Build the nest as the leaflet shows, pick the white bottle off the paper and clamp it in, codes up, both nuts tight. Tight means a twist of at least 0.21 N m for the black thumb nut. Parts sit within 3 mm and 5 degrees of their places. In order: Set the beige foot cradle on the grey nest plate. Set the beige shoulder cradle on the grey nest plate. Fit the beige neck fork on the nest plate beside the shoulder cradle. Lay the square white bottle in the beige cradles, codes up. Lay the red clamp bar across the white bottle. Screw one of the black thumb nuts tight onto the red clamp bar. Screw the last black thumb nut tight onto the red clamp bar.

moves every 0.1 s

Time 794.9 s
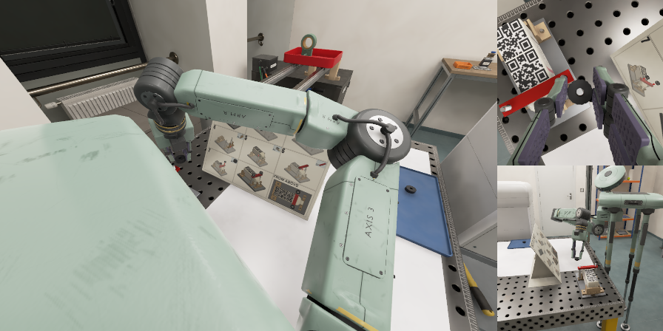C541 R450581361477589539586500550029e553545321 E552541

R473509506500496501500
R486504504
R495501502
hold
hold
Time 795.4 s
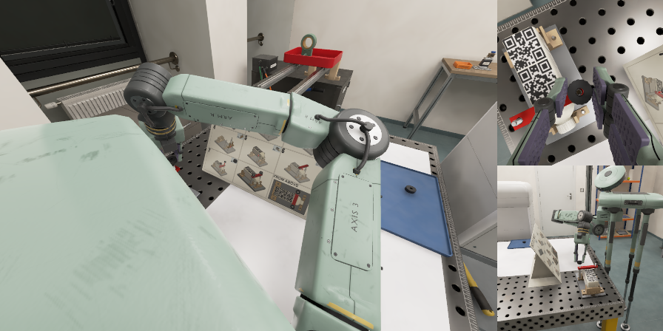C541 R444583362476589538585500553029e547546324 E552541

R500504499
R500508498
R500509499
R500508500
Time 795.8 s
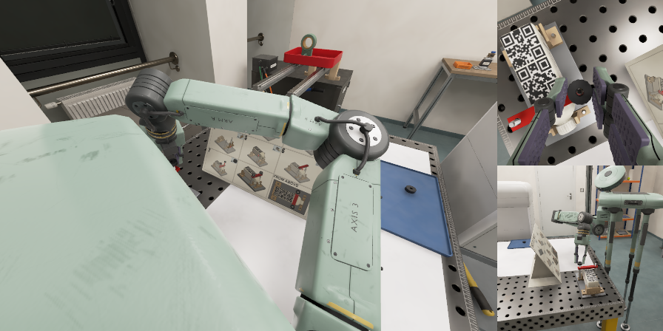C541 R444585361476589538585500553029e547547324 E552541

R500507500
R500507500
hold
hold
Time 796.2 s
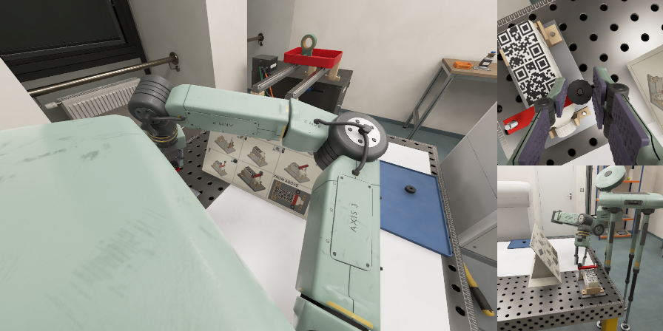C541 R444587362476589539585500553029e547548325 E552541

R500503500500500500513
hold
hold
hold
